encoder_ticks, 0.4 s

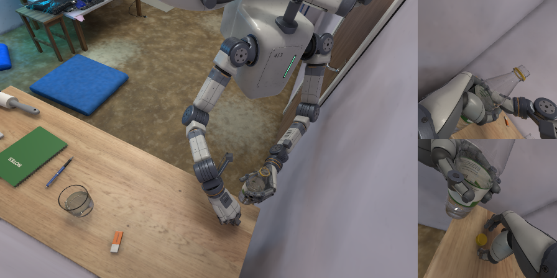R joints 18 33 9 85 53 -80 -39, 479 -325 32, 1 1 -100, 87 50 1, 50, tips 15 14 124, 24 80 125, 6 80 125, -10 40 67, -22 39 59. L joints 33 -1 -66 69 72 9 47, 456 -251 131, -1 -100 3, -100 1 -3, 32, tips 16 -11 125, 21 -61 124, 4 -54 125, -13 -59 121, -28 -71 109. Torso joints 585. Camera 649 -569 792, -50 32 -80, 34 93 15
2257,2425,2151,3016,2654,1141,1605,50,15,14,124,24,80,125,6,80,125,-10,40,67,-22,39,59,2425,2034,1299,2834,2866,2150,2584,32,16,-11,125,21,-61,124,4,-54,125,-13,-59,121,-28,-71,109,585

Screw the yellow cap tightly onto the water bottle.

2243,2416,2149,2994,2652,1170,1583,50,15,14,125,24,79,125,6,80,125,-10,40,66,-21,39,60,2424,2034,1302,2835,2866,2147,2580,17,17,-20,125,21,-56,122,4,-49,122,-12,-58,120,-28,-71,109,585
